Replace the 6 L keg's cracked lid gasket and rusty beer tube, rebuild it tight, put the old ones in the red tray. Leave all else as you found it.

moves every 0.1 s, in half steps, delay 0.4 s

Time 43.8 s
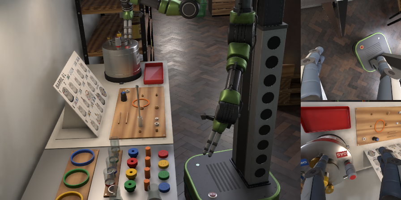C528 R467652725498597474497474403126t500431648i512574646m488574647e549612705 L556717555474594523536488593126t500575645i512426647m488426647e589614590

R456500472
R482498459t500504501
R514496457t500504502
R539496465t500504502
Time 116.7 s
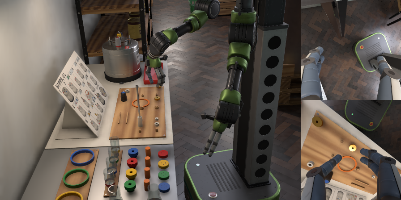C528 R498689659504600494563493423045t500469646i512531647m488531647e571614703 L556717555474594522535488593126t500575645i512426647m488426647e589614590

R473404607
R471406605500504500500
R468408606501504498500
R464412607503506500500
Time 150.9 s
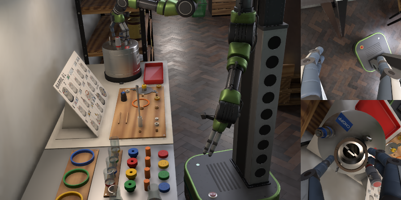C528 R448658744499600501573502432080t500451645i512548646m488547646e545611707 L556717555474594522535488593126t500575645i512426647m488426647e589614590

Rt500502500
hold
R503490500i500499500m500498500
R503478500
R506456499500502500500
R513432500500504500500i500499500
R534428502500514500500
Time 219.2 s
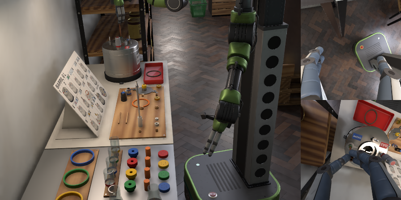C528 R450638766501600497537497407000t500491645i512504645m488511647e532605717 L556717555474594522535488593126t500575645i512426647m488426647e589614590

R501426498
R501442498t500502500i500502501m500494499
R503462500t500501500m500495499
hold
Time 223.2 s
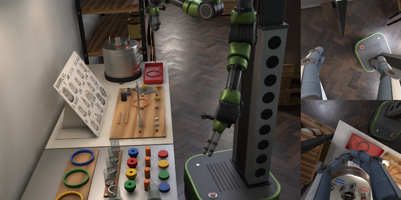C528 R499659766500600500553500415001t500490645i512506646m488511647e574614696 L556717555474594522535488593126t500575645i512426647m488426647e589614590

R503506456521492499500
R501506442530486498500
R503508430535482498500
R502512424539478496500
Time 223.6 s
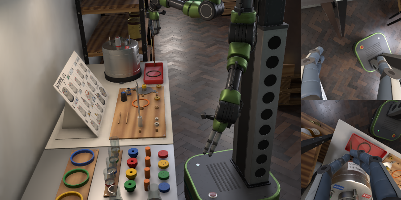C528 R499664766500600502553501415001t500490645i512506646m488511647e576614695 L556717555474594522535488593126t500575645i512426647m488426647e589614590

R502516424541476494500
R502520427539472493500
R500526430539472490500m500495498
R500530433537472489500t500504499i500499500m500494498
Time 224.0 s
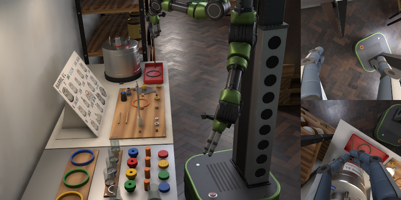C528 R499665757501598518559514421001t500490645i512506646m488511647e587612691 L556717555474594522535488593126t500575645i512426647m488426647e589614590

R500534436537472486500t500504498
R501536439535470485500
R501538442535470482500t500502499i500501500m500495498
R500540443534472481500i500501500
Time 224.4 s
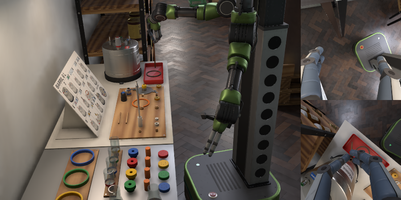C528 R499668745501592540571528435001t500490646i512506646m488510647e596610696 L556717555474594522535488593126t500575645i512426647m488426647e589614590

R500542446533472478500
R499542448532474477500
R501544452530474476500
R501546454531474474500
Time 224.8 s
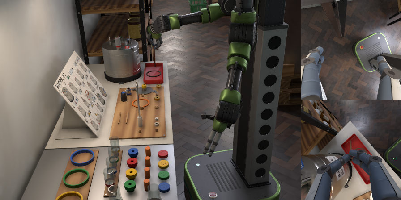C528 R499673737500583556582532452000t500490645i512505646m488511647e597610702 L556717555474594522535488593126t500575645i512426647m488426647e589614590

R501550457530476473500
R500552459530476470500
R499552463528478469500
R499554466526478467500
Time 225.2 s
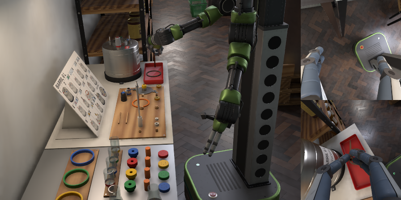C528 R499681727500569572592528474001t500490645i512506646m488511647e589612708 L556717555474594522535488593126t500575645i512426647m488426647e589614590

R500554469526480467500
R500556472525480466500
R500556474526482465500t500503499i500499500
R500556477525484463500t500504499m500494498
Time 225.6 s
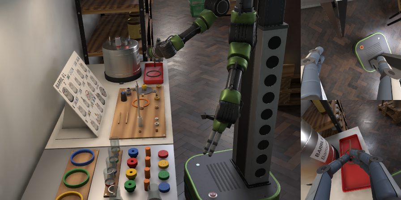C528 R499689721500555583598515490001t500490645i512506646m488511647e579614706 L556717555474594522535488593126t500575645i512426647m488426647e589614590

R500550482522486466500m500494497
R500544487517490470500t500505498i500499499m500493497
R502534491512492479500i500498499
R502524494507494485500t500505498m500495498
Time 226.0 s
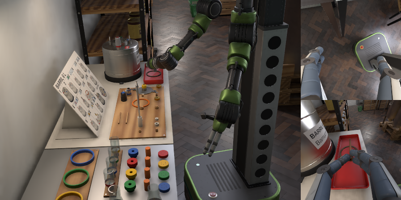C528 R499697717500544590600499501001t500490645i512506646m488511647e570614702 L556717555474594522535488593126t500575645i512426647m488426647e589614590

Ri500499500m500499500
R503506500501498496500
R502502501
Rm500499500
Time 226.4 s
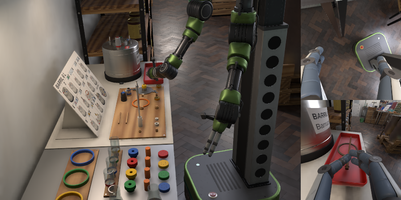C528 R498705714500532595598480507000t500494644i512504645m488505645e556613691 L556717555474594522535488593126t500575645i512426647m488426647e589614590

hold
Rt500501500
R502494501t500499500i500501500m500501500
R502476501t500494501i500505501m500506501
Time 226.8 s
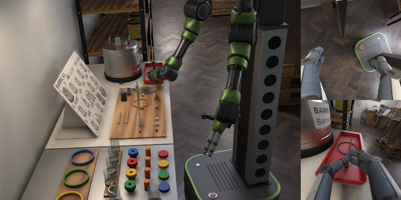C528 R499706714499531595597477508000t500494644i512505645m488505645e555613690 L556717555474594522535488593126t500575645i512426647m488426647e589614590

R503454500t500488501i500512501m500512501
R503424497497500500500t500485501i500515501m500515501
R502402488493502502500
R500396469482508506500
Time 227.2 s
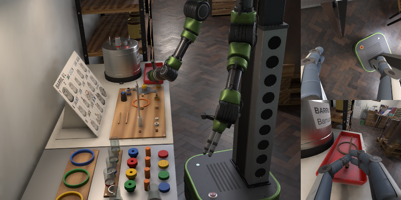C528 R498705714499531595597477508000t500493644i512506646m488506645e556613691 L556717555474594522535488593126t500575645i512426647m488426647e589614590

R499402448471514507500
R497420431461516510500
R498434423457518512500i500501500
R497444421457518512500
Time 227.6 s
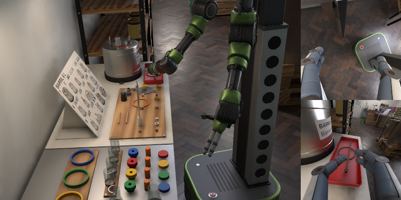C528 R498692712500535594597478508024t500479645i512520647m488520646e569614701 L556717555474594522535488593126t500575645i512426647m488426647e589614590

R497448421457520512500
R497448421456520510500
R497448421454520512500
R496450422454520512500
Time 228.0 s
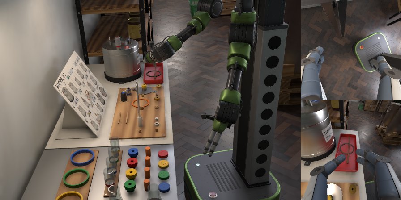C528 R498680700506555583599485503026t500478645i512521647m488521646e574614705 L556717555474594522535488593126t500575645i512426647m488426647e589614590

R498450423454520512500
R498450423456520510500
R499450422456518510500
R499450422457518512500
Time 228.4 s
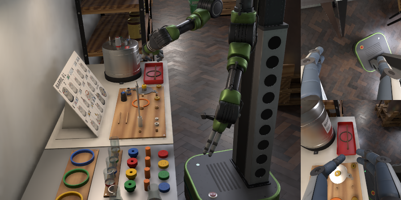C528 R497674688510573568599491496026t500478645i512521647m488521646e573614705 L556717555474594522535488593126t500575645i512426647m488426647e589614590

R497450421456518513500
R495452414454520512500
R493452404454520512500
R487454389457518512500
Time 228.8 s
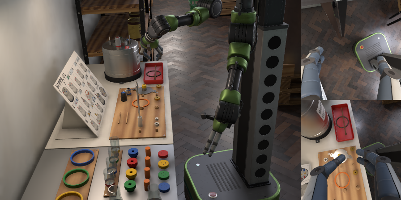C528 R497665673511589544599495486026t500478645i512521647m488521646e572614704 L556717555474594522535488593126t500575645i512426647m488426647e589614590

R482458377461518510500
R477466370467516506500
R470472365472512506500
R469480364481510505500
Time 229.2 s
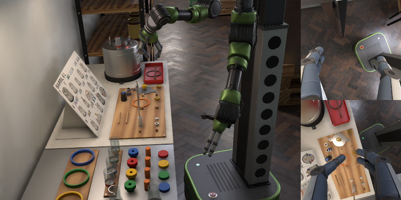C528 R495658657507598519597497476026t500478645i512521647m488521646e570614702 L556717555474594522535488593126t500575645i512426647m488426647e589614590

R464488363486508504500
R462494363
R459496364
R459498364497502500500
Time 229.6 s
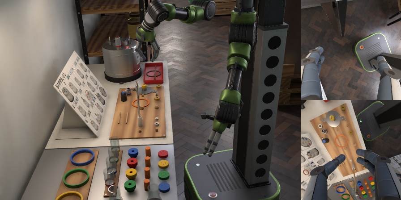C528 R491653634504600502595496469026t500478645i512521647m488521646e561614692 L556717555474594522535488593126t500575645i512426647m488426647e589614590

R461500368
R465504381499502502500
R472508405499502502500
R481516438
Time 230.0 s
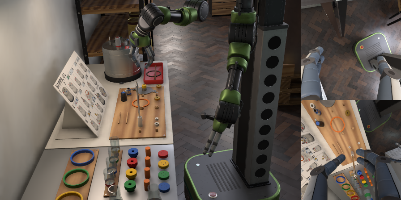C528 R484652612504600499594496467026t500478645i512521647m488521646e550609675 L556717555474594522535488593126t500575645i512426647m488426647e589614590

R489518466
R497514487
hold
R502502501
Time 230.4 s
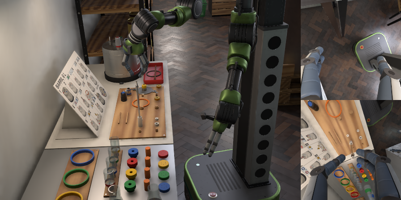C528 R479654594503600499594497466026t500478645i512521647m488521646e542601661 L556717555474594522535488593126t500575645i512426647m488426647e589614590

hold
hold
hold
hold
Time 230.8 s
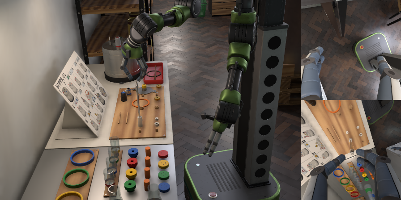C528 R478656592503600499594497466026t500478645i512521647m488521646e541600659 L556717555474594522535488593126t500575645i512426647m488426647e589614590

hold
R501498506
hold
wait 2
R502516504
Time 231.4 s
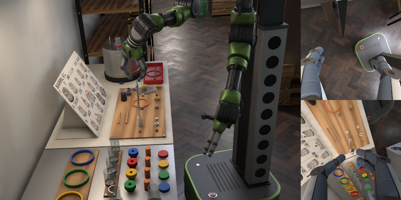C528 R478656592503600499594497466026t500478645i512521647m488521646e541600659 L556717555474594522535488593126t500575645i512426647m488426647e589614590

R503536503
R503560503
R502572501
R502564501
R502548501
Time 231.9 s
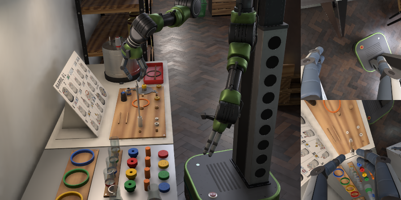C528 R478657592503600499594497466026t500478645i512521647m488521646e541600659 L556717555474594522535488593126t500575645i512426647m488426647e589614590

R503526503
hold
hold
hold
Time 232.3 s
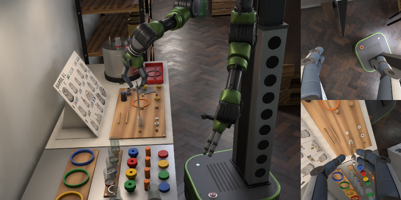C528 R478668592503600499594497466026t500478645i512521647m488521646e540600658 L556717555474594522535488593126t500575645i512426647m488426647e589614590

hold
Rt500504500i500496500m500496500
Ri500495500m500495500
Rt500504500i500495500
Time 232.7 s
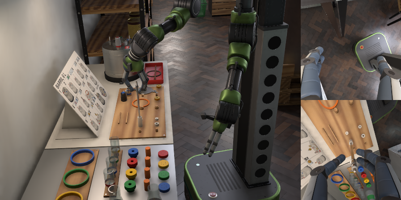C528 R478670592503600499594497466026t500478645i512521647m488521646e541600658 L556717555474594522535488593126t500575645i512426647m488426647e589614590

Rt500504500i500495500m500495500
Rt500504500i500495500m500495500
Rt500504500i500495500m500495500
Rt500504500i500495500m500495500
Rt500504500i500495500m500495500
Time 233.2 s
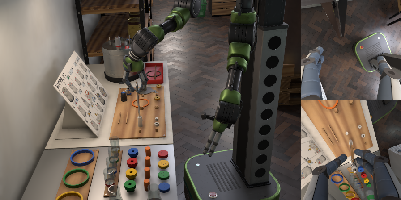C528 R478670592503600499594497466017t500482645i512516647m488516646e541600658 L556717555474594522535488593126t500575645i512426647m488426647e589614590

Rt500504500i500495500m500495500
Rt500504500i500494500m500495500
Rt500504500m500495500
Rt500504500m500496500
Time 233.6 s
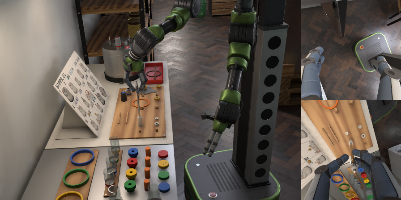C528 R478670592503600499594497466006t500487645i512510647m488511647e541600658 L556717555474594522535488593126t500575645i512426647m488426647e589614590

Rt500501500m500499500
Rt500501499i500498499m500499499
Rm500499499
Rt500501500
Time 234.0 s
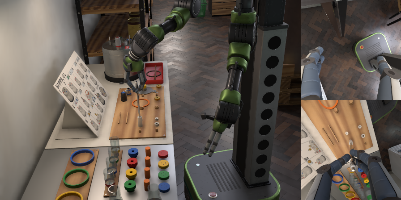C528 R478670592503600499594497466000t500492645i512505647m488505647e541600658 L556717555474594522535488593126t500575645i512426647m488426647e589614590

Rm500499500
hold
hold
R500494503
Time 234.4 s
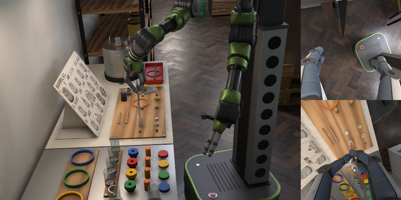C528 R478670592503600499594497466000t500492645i512504646m488505646e541600658 L556717555474594522535488593126t500575645i512426647m488426647e589614590

R500488503
R500480503
R502472501
R502462501
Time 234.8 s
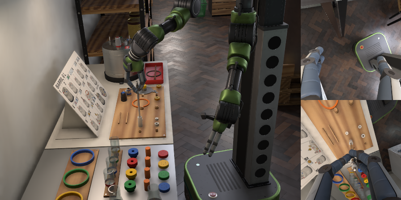C528 R478670592503600499594497466000t500493645i512504646m488504646e541600658 L556717555474594522535488593126t500575645i512426647m488426647e589614590

R502450501
R500432503
R501412506
R500394518
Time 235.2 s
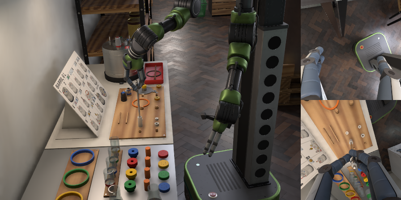C528 R478667592503600499594497466000t500493645i512504646m488504646e541600659 L556717555474594522535488593126t500575645i512426647m488426647e589614590

R501390540
R499410574501502498500
R500440605
R497466627
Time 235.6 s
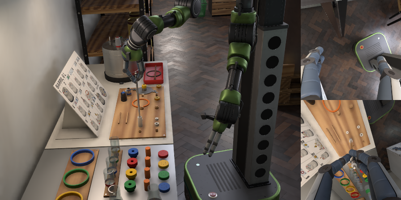C528 R478656593503600499594497466000t500493645i512504646m488504646e541601659 L556717555474594522535488593126t500575645i512426647m488426647e589614590

R497482637500502500500
R497488640500502500500
R496490641500504500500
R495486640
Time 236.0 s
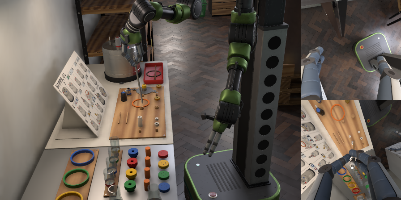C528 R477642607503600499594496465000t500493645i512504646m488504646e544605668 L556717555474594523535488593126t500575645i512426647m488426647e589614590

R493482639500504500500
R490474636500504500500
R484466634502506501500
R477456630503506500500
